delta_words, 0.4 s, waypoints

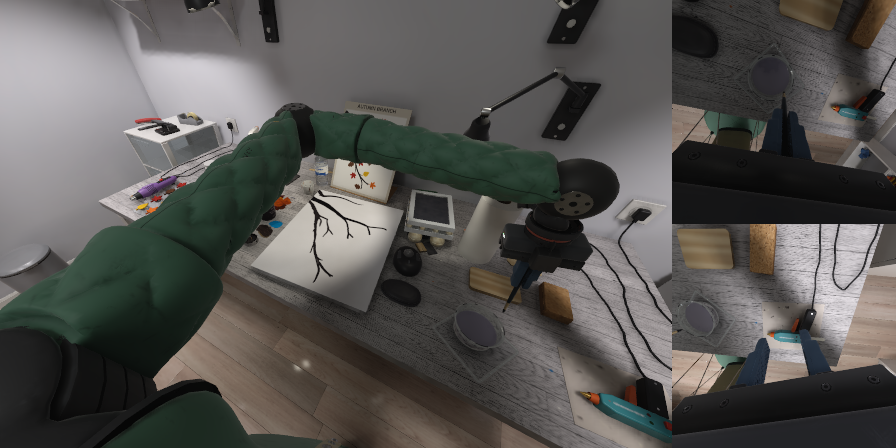R 639 364 207, -3 100 6, 98 4 -18, 40. L 367 395 280, 12 99 -5, 91 -13 -40, 7. Base. Head 21 41. Camera 1396, 0 66 75, 100 1 0

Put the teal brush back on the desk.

R left 53 down 18 away 9 tipaway 8 ccw 24 tipleft 4 L right 16 down 10 near 9 tipnear 7 ccw 1 tipright 17 close 7 B500500500
